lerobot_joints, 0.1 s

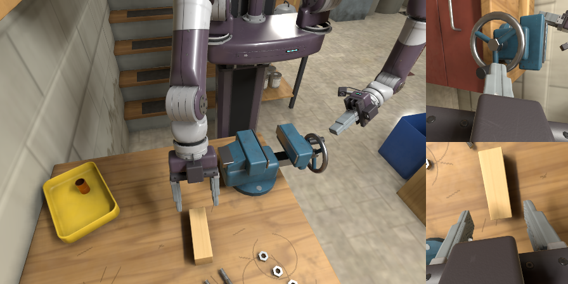R joints 19 49 16 74 15 23 -29, 598 -348 102, 35 -2 -94, -5 -100 0, 71. L joints 17 50 26 102 -87 -66 71, 450 94 97, 33 -85 -40, -20 -48 86, 0. Torso joints 807. Camera 889 -377 581, -69 16 -71, 22 98 0
{"right_j1.pos": 18.7, "right_j2.pos": 48.5, "right_j3.pos": 16.2, "right_j4.pos": 73.6, "right_j5.pos": 14.7, "right_j6.pos": 22.5, "right_j7.pos": -28.6, "right_grip.pos": 75, "left_j1.pos": 17.1, "left_j2.pos": 50.0, "left_j3.pos": 26.1, "left_j4.pos": 102.0, "left_j5.pos": -86.5, "left_j6.pos": -66.3, "left_j7.pos": 70.9, "left_grip.pos": 0, "t1.pos": 807.0}

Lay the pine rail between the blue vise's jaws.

{"right_j1.pos": 18.6, "right_j2.pos": 49.7, "right_j3.pos": 15.8, "right_j4.pos": 72.5, "right_j5.pos": 14.4, "right_j6.pos": 22.9, "right_j7.pos": -28.2, "right_grip.pos": 75, "left_j1.pos": 17.1, "left_j2.pos": 50.1, "left_j3.pos": 26.1, "left_j4.pos": 102.0, "left_j5.pos": -86.5, "left_j6.pos": -66.3, "left_j7.pos": 70.9, "left_grip.pos": 0, "t1.pos": 806.9}
